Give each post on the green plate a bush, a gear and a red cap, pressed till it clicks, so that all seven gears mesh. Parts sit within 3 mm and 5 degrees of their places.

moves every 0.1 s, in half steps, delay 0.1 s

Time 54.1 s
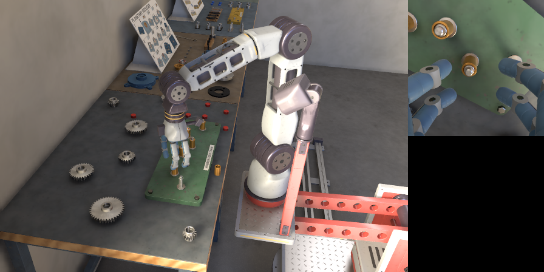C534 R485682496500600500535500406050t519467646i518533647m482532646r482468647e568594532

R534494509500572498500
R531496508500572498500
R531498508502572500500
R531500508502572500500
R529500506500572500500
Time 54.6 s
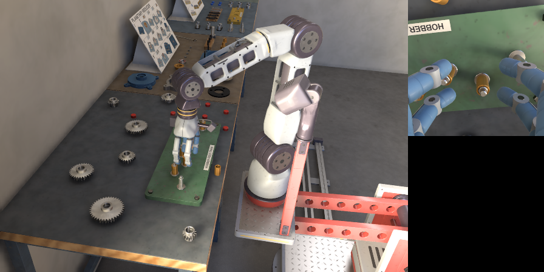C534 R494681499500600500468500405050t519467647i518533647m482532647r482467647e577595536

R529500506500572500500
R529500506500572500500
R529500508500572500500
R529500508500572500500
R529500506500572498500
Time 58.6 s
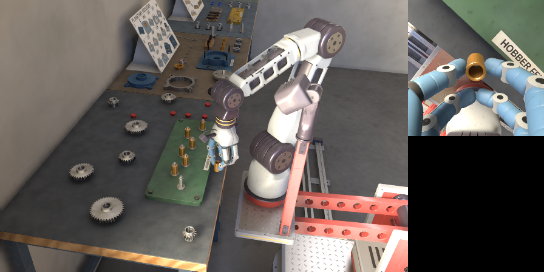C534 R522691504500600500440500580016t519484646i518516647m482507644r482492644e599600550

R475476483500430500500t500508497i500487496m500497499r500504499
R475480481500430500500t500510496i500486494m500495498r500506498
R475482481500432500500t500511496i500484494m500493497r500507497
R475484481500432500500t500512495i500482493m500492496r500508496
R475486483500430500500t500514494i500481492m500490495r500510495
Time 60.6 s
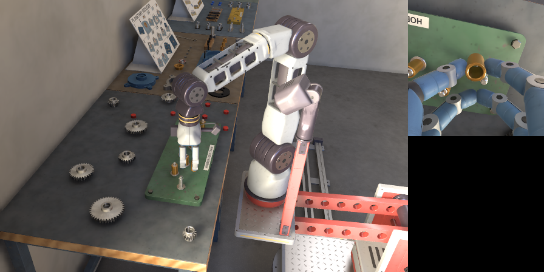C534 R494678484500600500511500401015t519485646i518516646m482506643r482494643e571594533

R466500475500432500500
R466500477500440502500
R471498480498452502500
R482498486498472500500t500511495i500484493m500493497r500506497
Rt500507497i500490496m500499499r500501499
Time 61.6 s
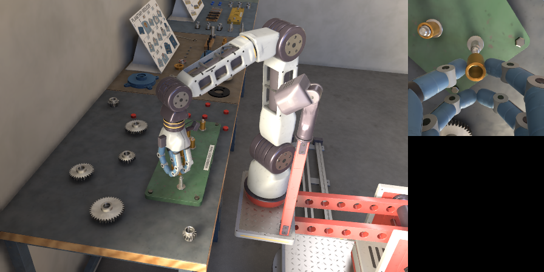C534 R485679478500600499567500426016t519484646i518516646m482508643r482493643e562595527

R509522507
R503524504
R500530502
R500532500
R500534500
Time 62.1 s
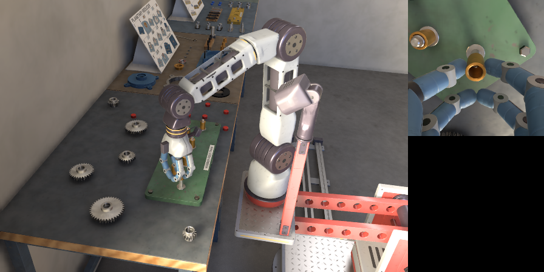C534 R486686479500600499567500426016t519484646i518516646m482508643r482493643e562595527

R500532500
R500526500
R500520500
hold
hold
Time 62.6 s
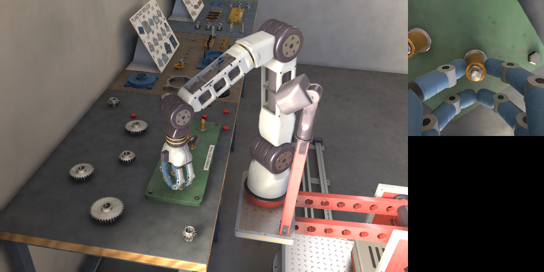C534 R486693479500600500567500426016t519484646i518516646m482508643r482493643e560595526

hold
Rt500503499i500496499
R500500500502498500500t500500499i500499500
Rt500499500i500501500m500501500r500499500
R500502500500500500500
R500500500t500499500i500501500m500502500r500498500
Rt500499500i500501500m500502500r500498500
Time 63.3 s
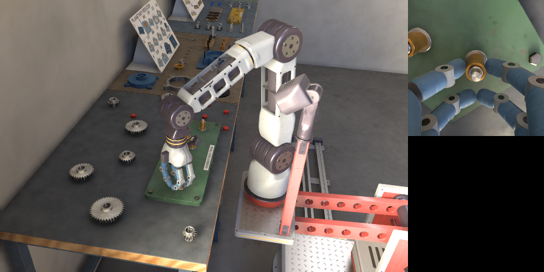C534 R486693479500600500567500426019t519483647i518518647m482508643r482492643e560595526

R500498500t500495500i500505500m500506501r500494501
R500494500t500492500i500508500m500513502r500487502
R500474500t500490500i500511500m500517503r500483503
R501454496t500489500i500512500m500517502r500482502
R504440471500502500500t500489500i500512500m500516501r500484501
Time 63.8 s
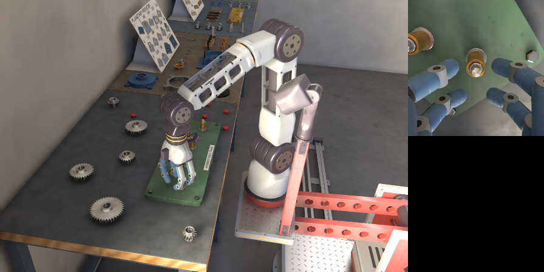C534 R486689479500600500567500426038t519473647i518527647m482522646r482478646e560595526

R508438442500504500500t500489500i500512500m500514501r500486501
R512458417500504500500i500508500m500511500r500489500
R514484403500504500500
R515498397500504498500m500503500r500497500
R515500397
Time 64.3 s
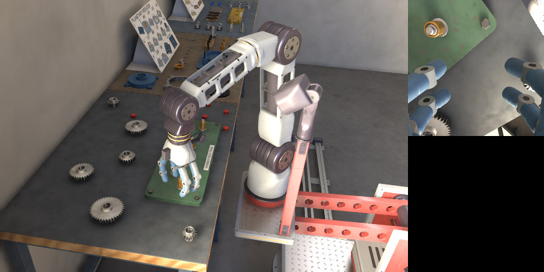C534 R489678459500600501565501424063t519461647i518539647m482539646r482461646e558595522

R515504397498504500500
R514510399498504500500
R510518430
R504514471
R501504494
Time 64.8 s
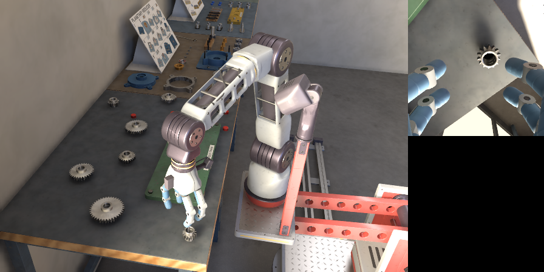C534 R492681436500600500563500422063t519460647i518540647m482540647r482460647e550599508

R500500500
R500500502500502500500
hold
R500500500500500500500
R500500500
R501500504 B500502500
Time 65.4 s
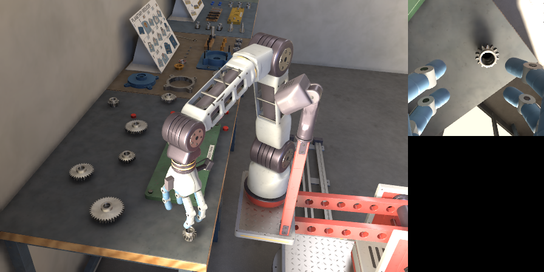C534 R492681436500600500562500422063t519460647i518540647m482540647r482460647e550599508

R501500510 B500505500
R502500516 B500508500
R503500520 B500510500
R505500523 B500512500
R506500525 B500514500
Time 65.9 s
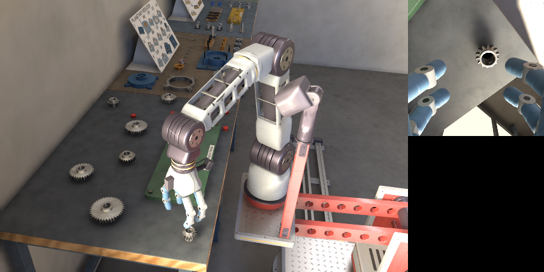C534 R492681436500600500562500422063t519460647i518540647m482540647r482460647e551598507

R504500528 B500514500
R504500528 B500514500
R504500526 B500513500
R503500520 B500511500
R504498516 B500508500
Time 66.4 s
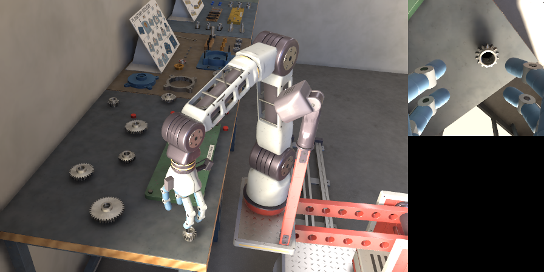C534 R492681436500600500562500422063t519460647i518540647m482540647r482460647e553597505

R504500512 B500506500
R501500506
hold
hold
hold
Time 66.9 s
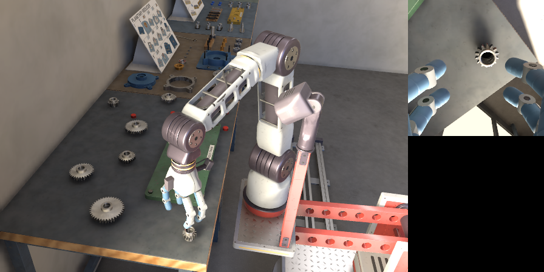C534 R492681436500600500562500422063t519460647i518540647m482540647r482460647e554596504

R502508488
R502518475
R502530475
R504536483500502500500
R503534490
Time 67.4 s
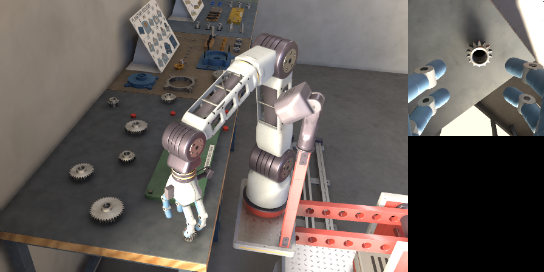C534 R493685432500600500562500422063t519460647i518540647m482540647r482460647e552597501

R499526496
R500514500
hold
hold
hold
R500520498t500504500i500496500m500496500r500504500
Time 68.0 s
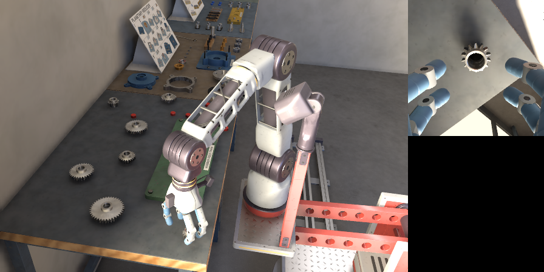C534 R493690431500600500562500421063t519460647i518540647m482540647r482460647e551598499

R500538498500502500500t500507500i500493500m500493500r500507500
R500540500t500510500i500490500m500490500r500510500
R500528500t500511500i500489500m500489500r500511500
R500516500t500511500i500488500m500488500r500512500
R500506500t500511500i500488500m500488500r500512500
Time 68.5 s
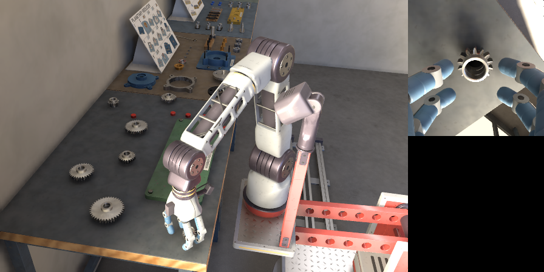C534 R493697430500600500561500421044t519470647i518531647m482531647r482469647e549598497

Rt500508500i500488500m500488500r500512500
Rt500499500i500500499m500488500r500512500
Rt500507497i500489496m500493497r500507497
Rt500519492i500473488m500481490r500519490
Rt500530486i500460480m500471481r500529481
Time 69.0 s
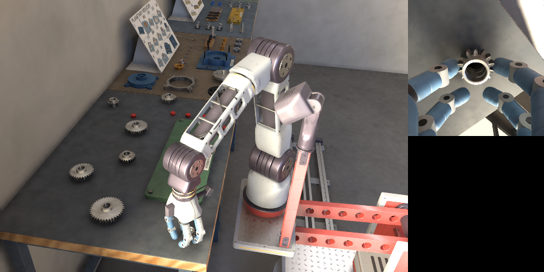C534 R493698430500600500561500421034t519475647i518525647m482514646r482486646e549599497

R500500500t500532485i500457477m500472482r500528482
Rt500530486m500478487r500522487
hold
hold
R499474506500498500500
R499450518
